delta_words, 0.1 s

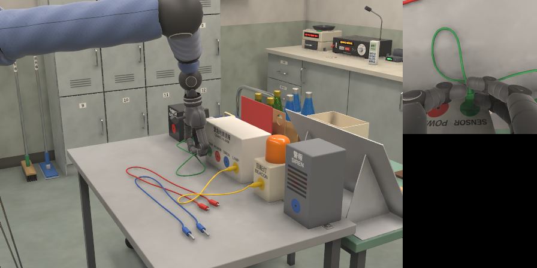R -18 577 1601, 9 100 4, -36 -1 93, 3, tips 0 -15 158, 15 3 159, -15 16 160. Camera 620, -1 30 95, 100 2 0

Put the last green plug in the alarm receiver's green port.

R right 5 up 1 away 2 ccw 1 close 3t500523485i500482488m500478488
